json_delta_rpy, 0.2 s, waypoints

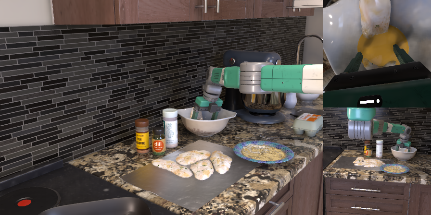R 690 -245 45, 28 1 -96, -38 -92 -12, 89. Base. Camera -110 920 502, 64 -72 -26, -75 -66 -2

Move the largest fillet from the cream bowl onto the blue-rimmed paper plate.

{"arm": {"position": {"x": 0.0, "y": -0.1, "z": -12.3}, "rotation": {"roll": 0.1, "pitch": -0.1, "yaw": 0.1}}, "base": {"forward": 0.0, "left": 0.2, "turn_left": 0.0}}
